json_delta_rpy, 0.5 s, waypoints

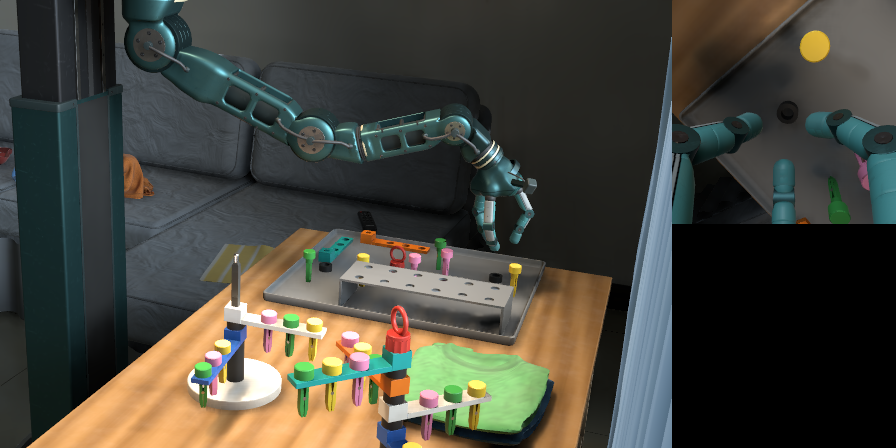R 737 132 96, 15 3 -99, -92 -36 -15, 40, tips 0 -28 152, 24 14 153, -25 14 152. Base. Camera 965 -1640 702, -28 90 -32, 95 31 5

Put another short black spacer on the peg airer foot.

{"arm": {"position": {"x": -0.7, "y": 5.8, "z": -6.2}, "rotation": {"roll": 0.2, "pitch": 0.0, "yaw": 0.0}, "thumb": {"thumb_x": 0.0, "thumb_y": 0.3, "thumb_z": 0.1}, "index": {"index_x": 0.0, "index_y": 0.3, "index_z": 0.0}, "middle": {"middle_x": -0.1, "middle_y": -0.3, "middle_z": 0.0}}, "base": {"forward": 0.1, "left": 0.0, "turn_left": 0.0}}
